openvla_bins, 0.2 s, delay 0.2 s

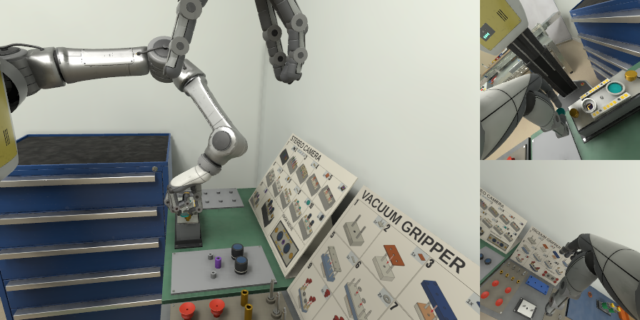R -10 -100 325, -4 94 32, 98 -2 19, 104, tips 9 -10 133, 25 112 135, 7 113 135, -11 113 131. L -151 146 821, -4 95 32, 98 -2 17, 8, tips 17 -34 122, 18 -67 124, 7 -48 72, -11 -45 63. Base. Camera 509, 4 -95 -32

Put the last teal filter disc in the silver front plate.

128 128 128 128 128 128 255 128 128 128 128 128 128 128 128 128 128 128 128 126 123 145 128 127 127 0 128 128 128 128 128 128 128 128 128 128 128 128 128 128 128
